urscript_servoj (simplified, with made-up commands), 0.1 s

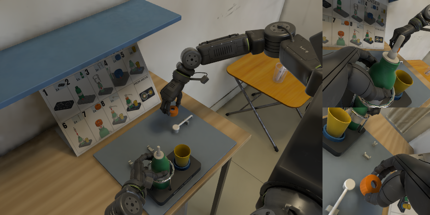R joints 88 47 -100 92 114 -50 -46, 530 -134 110, 0 -1 -100, 18 98 -1, 32, tips 12 16 104, 20 62 105, 4 61 105, -8 36 47, -18 35 43. L joints 40 68 -65 122 112 -19 19, 411 96 129, -26 -84 -47, -95 30 -1, 48, tips 14 -9 105, 20 -70 105, 6 -70 105, -9 -36 47, -18 -35 43. Torso joints 701. Base. Camera 121 422 800, 46 -55 -70, -78 -62 -3
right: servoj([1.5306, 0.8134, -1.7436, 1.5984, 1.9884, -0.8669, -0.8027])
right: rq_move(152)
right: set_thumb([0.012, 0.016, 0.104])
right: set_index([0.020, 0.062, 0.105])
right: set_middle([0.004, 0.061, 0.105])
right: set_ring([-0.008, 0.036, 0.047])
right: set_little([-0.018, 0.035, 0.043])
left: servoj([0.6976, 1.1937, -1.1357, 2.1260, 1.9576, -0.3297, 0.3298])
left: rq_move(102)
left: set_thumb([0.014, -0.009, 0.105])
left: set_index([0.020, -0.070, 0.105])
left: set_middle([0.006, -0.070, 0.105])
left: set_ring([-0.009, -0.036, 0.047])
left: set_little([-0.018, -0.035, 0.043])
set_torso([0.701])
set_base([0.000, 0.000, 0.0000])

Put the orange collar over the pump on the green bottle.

right: servoj([1.5852, 0.7316, -1.7169, 1.6559, 2.0292, -0.9471, -0.8131])
right: rq_move(198)
right: set_thumb([0.016, 0.051, 0.091])
right: set_index([0.018, 0.042, 0.100])
right: set_middle([0.004, 0.045, 0.099])
right: set_ring([-0.009, 0.036, 0.047])
left: servoj([0.6978, 1.1901, -1.1417, 2.1216, 1.9523, -0.3318, 0.3340])
left: rq_move(150)
left: set_thumb([0.015, -0.041, 0.097])
left: set_index([0.018, -0.053, 0.102])
left: set_middle([0.005, -0.051, 0.100])
set_torso([0.700])
set_base([0.000, 0.000, -0.0004])
